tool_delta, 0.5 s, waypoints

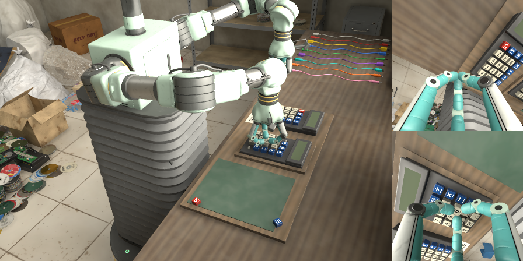R 170 685 902, 0 100 0, -85 0 52, 17, tips 0 -15 132, 15 8 133, -15 8 133. L 273 623 1225, 0 100 1, 55 1 -84, 0, tips 0 9 147, 6 -3 147, -7 -3 147. Base. Camera 744, -4 57 82, 100 8 0

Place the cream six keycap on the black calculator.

R492503501500500493485t500501500i493499496m506498496 L499500499500500501501t500497498i494503497m505503497 B500500500
